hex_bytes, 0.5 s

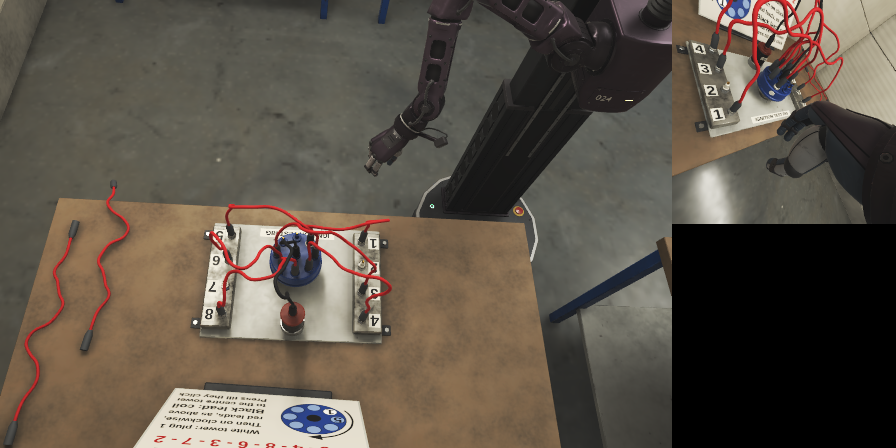R 200 1028 666, 0 100 7, -83 4 -55, 34, tips 12 16 105, 20 63 106, 5 62 105, -8 33 55, -18 33 50. Base. Camera 2069, 7 90 44, 100 -8 0

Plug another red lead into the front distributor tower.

8057FD80380080080093480080080080080080080080080080080080080080080080049D7FD
